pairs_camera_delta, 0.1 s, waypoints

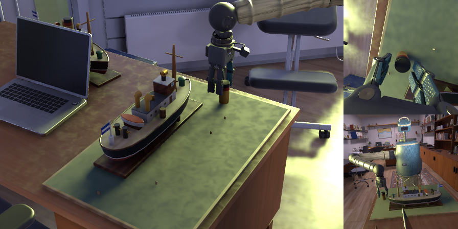R 156 -98 1636, 2 82 56, -54 48 -69, 56. Camera 1657, -2 -83 -56

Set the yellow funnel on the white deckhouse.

position x=+0 y=+0 z=+0 rotation rx=+0.1 ry=+0.2 rz=+0.4 grip=-38
